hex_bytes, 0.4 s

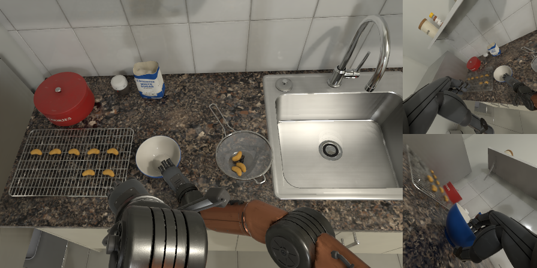R -172 871 351, -29 81 51, -49 -59 64, 41, tips 13 11 104, 17 66 105, 3 62 105, -11 65 102. L -121 464 127, 0 100 0, 69 0 -73, 81, tips 13 10 103, 18 -89 104, 3 -89 105, -11 -90 102. Camera 924, -6 87 49, 100 7 0

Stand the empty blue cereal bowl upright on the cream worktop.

7C293D4108008008006BE80081F8098008008007FF8208037FF8187FD800800800800800800000800800800800800800800800800800800800
